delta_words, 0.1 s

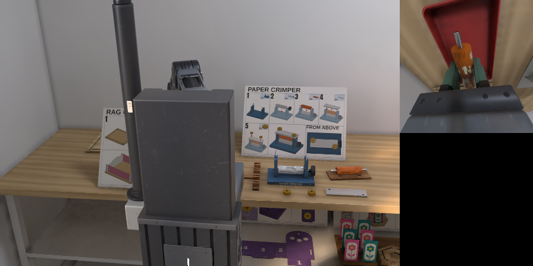R -121 718 1811, 0 100 -1, -17 -1 -98, 29. Base. Camera 799, -2 37 93, 100 4 0

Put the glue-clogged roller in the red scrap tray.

R left 1 down 7 away 2 tipaway 0 close 29
